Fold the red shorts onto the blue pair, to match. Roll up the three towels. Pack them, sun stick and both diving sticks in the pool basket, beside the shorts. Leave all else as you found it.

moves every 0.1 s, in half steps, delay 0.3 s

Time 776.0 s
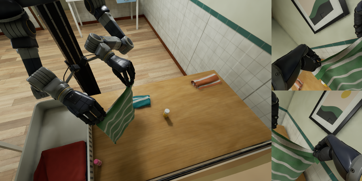C553 R465610303546587482574451454000t515539625i521553626m503552627r487547622l472549610e371631351 L489610342537587467426549546000t516464625i522448626m504450626r488453622l472451609e479619433

hold
hold
hold
hold
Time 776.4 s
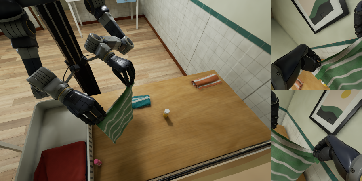C553 R465610303546587482574451454000t515539625i521553626m503552627r487547622l472549610e371631351 L489610342537587467426549546000t516464625i522448626m504450626r488453622l472451609e479619433

hold
hold
hold
hold
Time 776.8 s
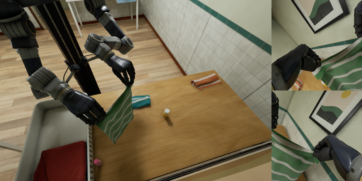C553 R465610303546587482574451454000t515539625i521553626m503552627r487547622l472549610e371631351 L489610342537587467426549546000t516464625i522448626m504450626r488453622l472451609e479619433

hold
hold
R493498524500504500500 L496498521500504498500
R487498546500506500500 L494498540498506498500
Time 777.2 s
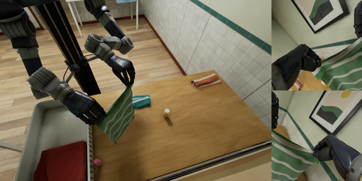C553 R465610303546587482574451454000t515539625i521553626m503552627r487547622l472549610e371631351 L489610342537587467426549546000t516464625i522448626m504450626r488453622l472451609e479619433

R486496556498506500500 L496498548498506500500
R486496556498506500500 L497498550500508500500
R486498556500508500500 L496498548500508498500
R485498552500508500500 L495498544500508498500
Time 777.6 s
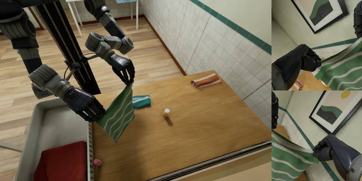C553 R463610308546587481573451452000t515539625i521553626m503552627r487547622l472549610e370634355 L488610347537586465427550547000t516464625i522448626m504450626r488453622l472451609e479622438

R486498550498506500500 L493500542500506500500
R486500550498506500500 L493500542500506500500e500516537
R485498552500508498500 L493498544500508500500
R485498554500508498500 L494498546500508500500
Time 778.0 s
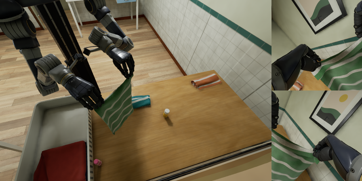C553 R460610320545586477570450448000t515539625i521553626m503552627r487547622l472549610e370638362 L487610357535586463431551552000t516464625i522448626m504450626r488453622l472451609e478627447

R485498554500506500500 L496498546500506498500
R485498552500506500500 L495500544500506498500
R484498550500506500500 L493500544500508500500
R484500550500506500500 L493500544500508500500
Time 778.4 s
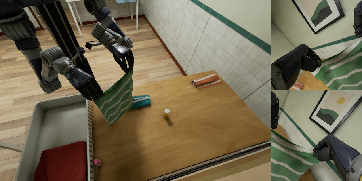C553 R457610331545586474566449445000t515539625i521553626m503552627r487547622l472549610e369641369 L486610366533586461434551555000t516464625i522448626m504450626r488453622l472451609e476631456

R484500550498508500500 L495500544500506500500
R486498548498508500500 L494498540500506500500e478514540
R490498531 L495498526e489508525
Le497502507
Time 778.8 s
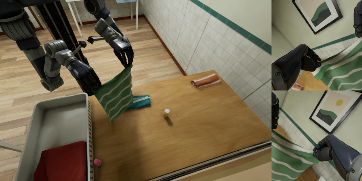C553 R453610342543586472563449442000t515539625i521553626m503552627r487547622l472549610e368643375 L485610376531585459437551558000t516464625i522448626m504450626r488453622l472451609e470636465

hold
hold
R498498500
hold
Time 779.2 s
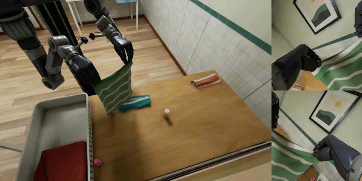C553 R452609347542585470562448441000t515539625i521553626m503552627r487547622l472549610e368643376 L484610380530585458438551560000t516464625i522448626m504450626r488453622l472451609e469637469

L495498503
L495498503
hold
hold
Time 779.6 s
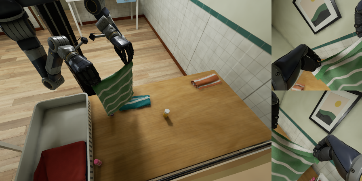C553 R452609347542585470562449440000t515539625i521553626m503552627r487547622l472549610e368643376 L484610380530586458438551560000t516464625i522448626m504450626r488453622l472451609e469637468

hold
hold
B500501499
B500504498
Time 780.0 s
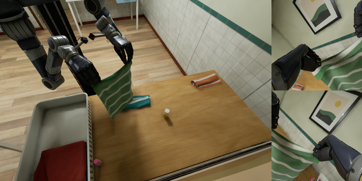C553 R452609347542586470562449440000t515539625i521553626m503552627r487547622l472549610e368643376 L484610380530586458438551560000t516464625i522448626m504450626r488453622l472451609e469637468

B499509497
B499514495
B499519494
B498523492
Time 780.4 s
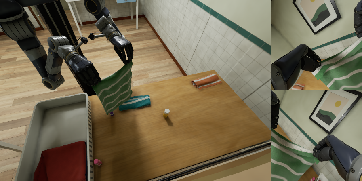C553 R452609347542585470561449440000t515539625i521553626m503552627r487547622l472549610e369643378 L484610380530586458439551560000t516464625i522448626m504450626r488453622l472451609e470637469

B498527490
B498532488
B498536487
B497540486
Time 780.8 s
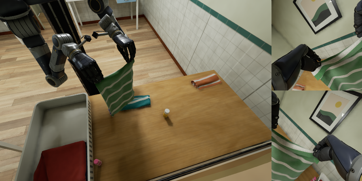C553 R456609353542586469560449439000t515539625i521553626m503552627r487547622l472549610e374643386 L489610385529586457440551561000t516464625i522448626m504450626r488453622l472451609e477637475

B497543485
B497547483
B497550482
B497553481
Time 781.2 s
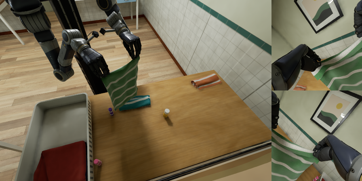C553 R463609362540586468558449436000t515539625i521553626m503552627r487547622l472549610e383643399 L497610393528586456442551564000t516464625i522448626m504450626r488453622l472451609e490637484

B497556480
B497559479
B496561478
B496562477
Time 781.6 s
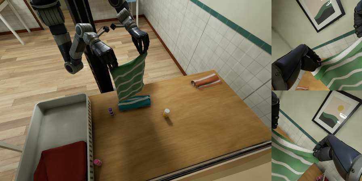C553 R473609375538585465554449433000t515539625i521553626m503552627r487547622l472549610e396643417 L509610404525586455446551567000t516464625i522448626m504450626r488453622l472451609e508637495

B496564477
B496565477
L498500502 B496566476
B497567476
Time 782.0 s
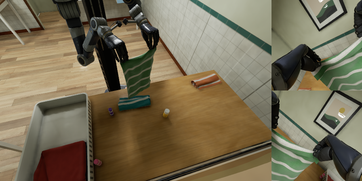C553 R486609390536585463549449430000t515539625i521553626m503552627r487547622l472549610e412643437 L524610416522586453451551570000t516464625i522448626m504450626r488453622l472451609e529637507

B497568476
B496567476
B496567476
B496566476
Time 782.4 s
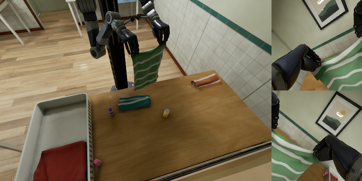C553 R502609405533585460544449426000t515539625i521553626m503552627r487547622l472549610e432643457 L541610428518586452456551574000t516464625i522448626m504450626r488453622l472451609e553637518

B497565476
B497563477
B496562478
B496560479
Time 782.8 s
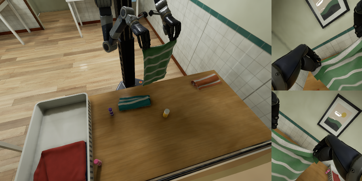C553 R519609418530585458538449423000t515539625i521553626m503552627r487547622l472549610e452643476 L560610438515586450462551577000t516464625i522448626m504450626r488453622l472451609e578637528

B497558479
B497555480
B497552481
B497549482
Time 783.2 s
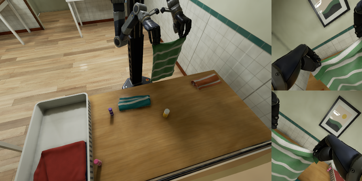C553 R535609429527586456533449421000t515539625i521553626m503552627r487547622l472549610e472643491 L577610447511586449467551579000t517464625i522448626m504450626r488453622l472451609e601637534

B497546484
B497542485
B497538486
B498534488
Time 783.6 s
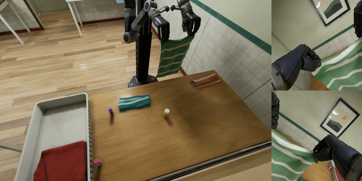C553 R549609438524586454528449419000t515539625i521553626m503552627r487547622l472549610e489643503 L592610453508586449472551581000t517464625i522448626m504450626r488453622l472451609e621637539

B498530489
B498526491
B499521492
B499516494
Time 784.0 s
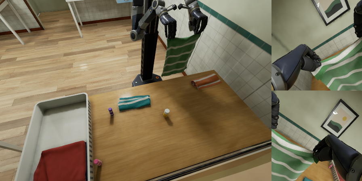C553 R560609444522585453525449418000t515539625i521553626m503552627r487547622l472549610e502643510 L604610457506585448475551582000t517464625i522448626m504450626r488453622l472451609e634637541

B499512496
B499508497
hold
hold
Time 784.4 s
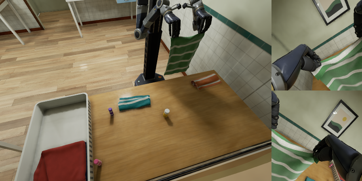C553 R565609446521586453523449417000t515539625i521553626m503552627r487547622l472549610e508643514 L609610458505586448477551583000t517464625i522448626m504450626r488453622l472451609e641637542

hold
hold
hold
hold
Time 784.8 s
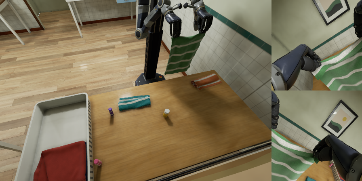C553 R565609447521585453523449417000t515539625i521553626m503552627r487547622l472549610e508643515 L610610459505586448478551583000t517464625i522448626m504450626r488453622l472451609e642637542

hold
hold
hold
hold
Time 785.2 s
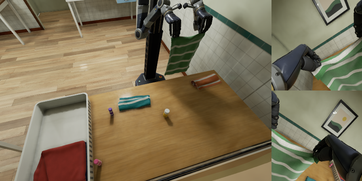C553 R565609447521586453523449417000t515539625i521553626m503552627r487547622l472549610e508643514 L610610459505586448478551583000t517464625i522448626m504450626r488453622l472451609e642637542

hold
hold
hold
R496504519 L496504519
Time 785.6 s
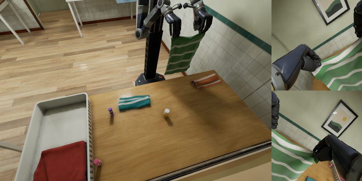C553 R565609447521586453523449417000t515539625i521553626m503552627r487547622l472549610e508643514 L610610459505586448478551583000t517464625i522448626m504450626r488453622l472451609e642637542

R491512535 L492512537
R489514541 L489514543
R489514541 L489514541
R491516533 L491516535e450520560
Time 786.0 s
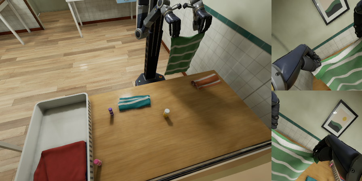C553 R565611450521586453523449417000t515539625i521553626m503552627r487547622l472549610e508644520 L609611462505586448477551583000t517464625i522448626m504450626r488453622l472451609e639639547

R493516524 L493518526e457514556
R494516522500498500500 L494514522e483504545
R493520524 L495514524
R492522528 L494520528
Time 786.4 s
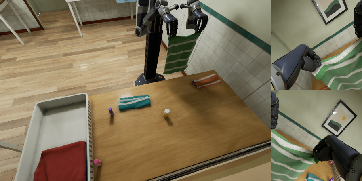C553 R563614457521585453522448417000t515539625i521553626m503552627r487547622l472549610e508645534 L607615470505585448477551583000t517464625i522448626m504450626r488453622l472451609e628644560

R494524530 L492526530500500500500
R494526528 L492530530
R491530526 L491532526
R493534524 L491532523
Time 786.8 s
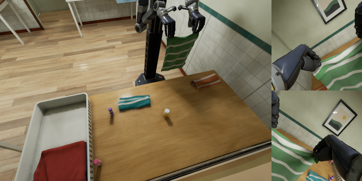C553 R561619462522585453523449417000t515539625i521553626m503552627r487547622l472549610e507643552 L606619474505585448477552582000t517464625i522448626m504450626r488453622l472451609e642639565

R492536520 L492536520
R492532518 L494534520e542472503
R497518513 L497518513e524484497
Le507494496
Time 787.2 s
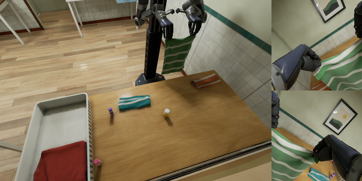C553 R560627467522586453523449417000t515539625i521553626m503552627r487547622l472549610e505636570 L604627480505585448477552582000t517464625i522448626m504450626r488453622l472451609e655632567

R498500500 L498500500
L498500500
hold
hold
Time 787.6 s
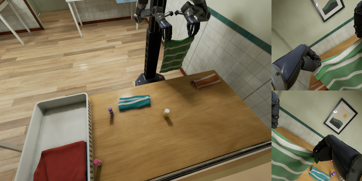C553 R560629469522585453523448418000t515539625i521553626m503552627r487547622l472549610e504633574 L604629481505585448477552583000t517464625i522448626m504450626r488453622l472451609e658630567

hold
L498498500
R496498501
R496498501500500498500
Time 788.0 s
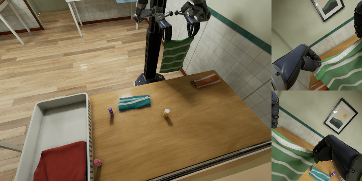C553 R559629469522585453523449417000t515539625i521553626m503552627r487547622l472549610e504633574 L604629481505585448477552583000t517464625i522448626m504450626r488453622l472451609e658630567

hold
hold
hold
hold
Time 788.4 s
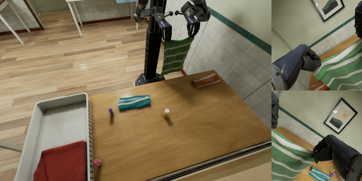C553 R559629469522585453523448417000t515539625i521553626m503552627r487547622l472549610e504633574 L604629481505585448477552583000t517464625i522448626m504450626r488453622l472451609e658630567

R498502502 L498502502
R498508502e504506501 L498508502e498510498
R498516502e504518499 L498514500e496520499
R498522502e502526498 L498522500e498528498
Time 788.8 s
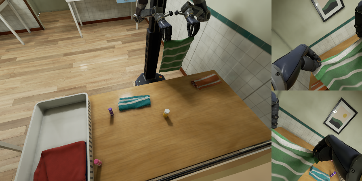C553 R559629469522585453523448418000t515539625i521553626m503552627r487547622l472549610e504633575 L604629481505585448477552583000t517464625i522448626m504450626r488453622l472451609e658630567

R498530500e502532498 L498530502e500532498
R498538500e500538500 L498538502e500538500
R498546502e499538504 L498546502e502538502
R498552502e500536508 L498552502e506536501
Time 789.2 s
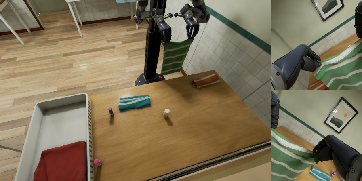C553 R559635469522585453523448418000t515539625i521553626m503552627r487547622l472549610e505638575 L604635481505585448477552583000t517464625i522448626m504450626r488453622l472451609e658635567

R498550502e499538504 L500548502e504538499
R498544502e500540500 L500544502e500540500
R498540502e500542500 L498540502e498542500
R498540500e500542498 L498540502e498542498
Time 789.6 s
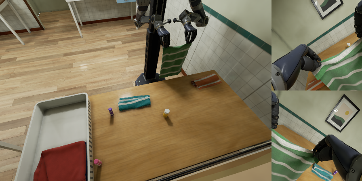C553 R559646469522585453523448418000t515539625i521553626m503552627r487547622l472549610e505647576 L604646481505585448477552583000t517464625i522448626m504450626r488453622l472451609e659644567

R498540500e500542498 L498540502e500542498
R498538502e502542498 L498538502e498544498
R498538502e502542498 L498538502e498544498
R498542502e500542500 L498542500e500542498
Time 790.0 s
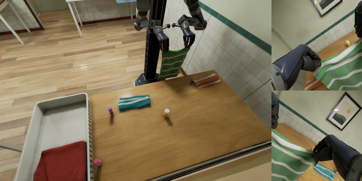C553 R559655469522585453523448418000t515539625i521553626m503552627r487547622l472549609e504656576 L604655481505585448477552583000t517464625i522448626m504450626r488453622l472451609e659653567

R498544502e500542500 L500544500e500542500
R498544500e500542500 L500542502e500542500
R498540500e502542498 L498538502e498544498
R498540502e500542498 L498540502e498542498
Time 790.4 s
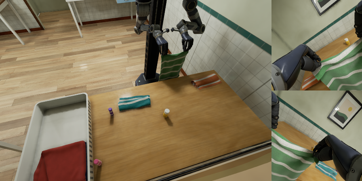C553 R559665469522585453523448418000t515539625i521553626m503552627r487547622l472549610e504666576 L604665481505585448477552583000t517464625i522448626m504450626r488453622l472451609e659663567

R498540502e500542500 L498542502e500542500
R498542502e500542500 L498542502e498542500
R498540502e500542498 L498540502e498544498
R498540500e502544498 L498540500e498544498
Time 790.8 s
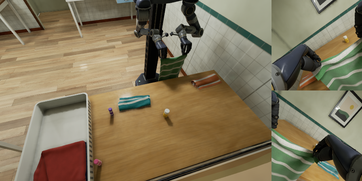C553 R559674469522585453523448418000t515539625i521553626m503552627r487547622l472549610e505675576 L604674481505585448477552583000t517464625i522448626m504450626r488453622l472451609e659672567

R498540500e502542498 L498542500e500542498
R498542502e500540500 L500542502e500540500
R498542502e500542500 L500540502e498542500
R498542502e500542500 L498542502e498544498
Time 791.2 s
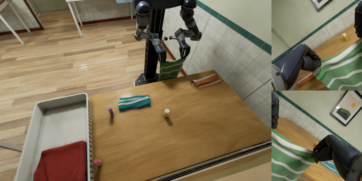C553 R559683469522585453523448418000t515539625i521553626m503552627r487547622l472549610e505685576 L604684481505585448477552583000t517464625i522448626m504450626r488453622l472451609e659682567

R498542500e500544498 L498542502e500544498
R498540500e502544498 L498540502e498544498
R500536502e501546496 L498536500e496546499
R500528502e502546489 L498528500e491548498
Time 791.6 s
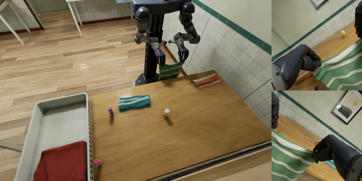C553 R559693469522585453523448418000t515539625i521553626m503552627r487547622l472549610e504695576 L604693481505585448477552583000t517464625i522448626m504450626r488453622l472451609e659692567

R498520502e501532494 L498520502e493534497
R498512500e502514498 L498512502e498514498
hold
R498500502
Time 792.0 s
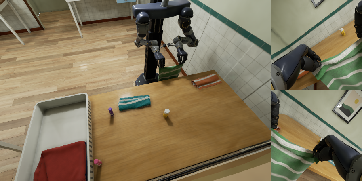C553 R559700469522585453523448418000t515539625i521553626m503552627r487547622l472549610e505704575 L604700481505585448477552583000t517464625i522448626m504450626r488453622l472451609e658701567

hold
hold
hold
hold
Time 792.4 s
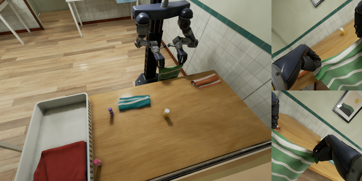C553 R559700469522585453523448418000t515539625i521553626m503552627r487547622l472549610e505704575 L604700481505585448477552583000t517464625i522448626m504450626r488453622l472451609e658701567

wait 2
R501506494 L501504494
R503512485498500500500 L503510485498498498500
R504514479496500499500 L504514481496498499500
R504514479 L504512481496500499500
R504514479496502499500 L506512480
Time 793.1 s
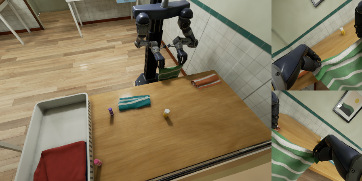C553 R560702467522585452523448418000t515539625i521553626m503552627r487547622l472549610e505705573 L604702479506585448477552582000t517464625i522448626m504450626r488453622l472451609e658701567

R506514478 L504514479496500499500
R507516478498500498500 L503514477496500499500
R507516476498500498500 L507516476498500498500
R505516474 L507516474498500498500
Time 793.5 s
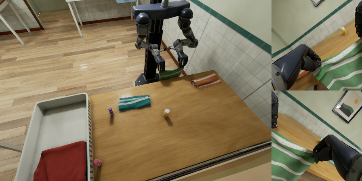C553 R561705462522584450522445419000t515539625i521553626m503552627r487547622l472549610e506707570 L606705474506584445477555581000t517464625i522448626m504450626r488453622l472451609e658701567

R504516472496500499500 L506516472
R506516472 L506516472496500499500
R508516472 L508516472
R508518470498500500500 L508516470
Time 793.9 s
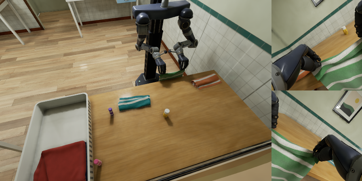C553 R563709455523582448522444420000t515539625i521553626m503552627r487547622l472549610e507709566 L607709468507583444478556580000t517464625i522448626m504450626r488453622l472451609e657702566

R507518468496500499500 L508518470498502498500
R507518468 L509520467
R509518465498500498500 L511518465496500499500
R510520463498500498500 L508518463
